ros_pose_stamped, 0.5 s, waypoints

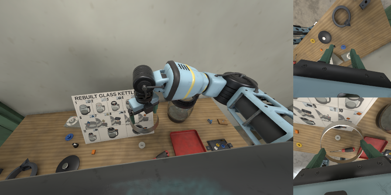R 371 -31 236, 1 0 -100, 40 -92 0, 105. L 318 521 303, -2 0 -100, 80 61 -2, 50. Base. Camera 103 -10 636, 69 -8 -72, -12 -99 0
right_pose: {position: {x: 0.3710, y: -0.0313, z: 0.2357}, orientation: {x: -0.979, y: -0.204, z: -0.006, w: 0.001}}
right_gripper: {position: 0.1047}
left_pose: {position: {x: 0.3183, y: 0.5215, z: 0.3028}, orientation: {x: -0.444, y: -0.896, z: 0.004, w: 0.009}}
left_gripper: {position: 0.0497}
base: {forward: 0.0000, left: 0.0000, turn_left: 0.000}

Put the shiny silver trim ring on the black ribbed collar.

right_pose: {position: {x: 0.4403, y: -0.1483, z: 0.2842}, orientation: {x: -0.998, y: -0.055, z: -0.004, w: -0.003}}
right_gripper: {position: 0.1097}
left_pose: {position: {x: 0.3180, y: 0.5217, z: 0.3028}, orientation: {x: -0.444, y: -0.896, z: 0.002, w: 0.007}}
base: {forward: 0.0001, left: -0.0003, turn_left: 0.000}
